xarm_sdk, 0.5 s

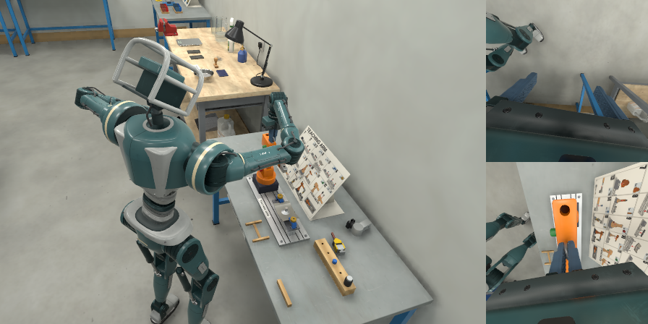R 551 -163 1087, -1 1 -100, 89 -46 -1, 7. L 301 344 930, 0 0 -100, 71 70 0, 110. Base. Camera -594 -762 1956, 65 43 -62, 58 -81 5
right.set_servo_cartesian([550.6, -162.7, 1086.6, -179.5, -0.2, 62.8])
right.set_gripper_position(50)
left.set_servo_cartesian([300.5, 343.7, 930.2, 179.9, 0.3, 134.8])
left.set_gripper_position(850)
base.move(0.0, 0.0, 0.0)

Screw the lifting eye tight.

right.set_servo_cartesian([550.6, -162.8, 1086.6, -179.3, -0.2, 62.5])
right.set_gripper_position(321)
left.set_servo_cartesian([300.3, 343.6, 930.3, 179.9, 0.3, 134.8])
base.move(0.0, -0.1, 0.0)
